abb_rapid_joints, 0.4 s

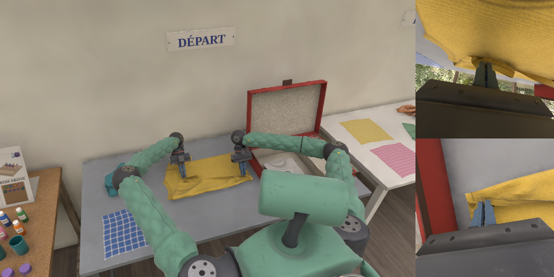R joints 81 41 -92 90 -75 101 -130, 751 -220 35, -50 0 -87, 0 100 0, 4. L joints 88 21 -107 63 -54 107 -138, 833 111 37, -71 0 -71, 0 -100 0, 4. Torso joints 621. Base. Camera -269 357 1192, 74 -26 -62, -32 -95 1
T_ROB_R: MoveAbsJ [81.0,41.3,-92.4,90.3,-74.6,101.0,-129.8], vmax, fine, tool0;
T_ROB_R: g_MoveTo 4.0;
T_ROB_L: MoveAbsJ [87.7,20.9,-107.3,63.3,-54.4,106.7,-138.3], vmax, fine, tool0;
T_ROB_L: g_MoveTo 3.9;
Set_torso [620.9];
Set_base [0.0,0.0,0.0];

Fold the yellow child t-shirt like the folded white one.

T_ROB_R: MoveAbsJ [80.9,40.7,-92.3,89.1,-74.0,101.6,-130.3], vmax, fine, tool0;
T_ROB_R: g_MoveTo 20.0;
T_ROB_L: MoveAbsJ [87.3,19.9,-107.3,61.1,-53.9,108.3,-139.0], vmax, fine, tool0;
T_ROB_L: g_MoveTo 19.9;
